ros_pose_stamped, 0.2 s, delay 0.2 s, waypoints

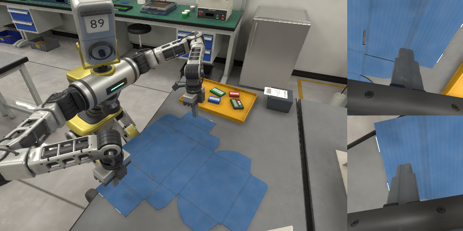R 356 -281 65, -13 0 -99, 0 100 0, 0. L 407 172 83, 14 0 -99, 0 100 0, 0. Base. Camera 752 -517 702, -43 64 -64, 83 56 1
right_pose: {position: {x: 0.3557, y: -0.2807, z: 0.0652}, orientation: {x: 0.000, y: -0.998, z: 0.001, w: 0.067}}
right_gripper: {position: 0.0000}
left_pose: {position: {x: 0.4070, y: 0.1721, z: 0.0832}, orientation: {x: 0.001, y: 0.998, z: 0.000, w: 0.070}}
left_gripper: {position: 0.0000}
base: {forward: 0.0000, left: 0.0000, turn_left: 0.000}

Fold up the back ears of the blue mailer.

right_pose: {position: {x: 0.3555, y: -0.2808, z: 0.0496}, orientation: {x: 0.000, y: -0.997, z: -0.004, w: 0.071}}
right_gripper: {position: 0.0005}
left_pose: {position: {x: 0.4080, y: 0.2180, z: 0.0494}, orientation: {x: 0.001, y: 0.996, z: -0.002, w: 0.084}}
left_gripper: {position: 0.0005}
base: {forward: -0.0004, left: 0.0002, turn_left: 0.000}
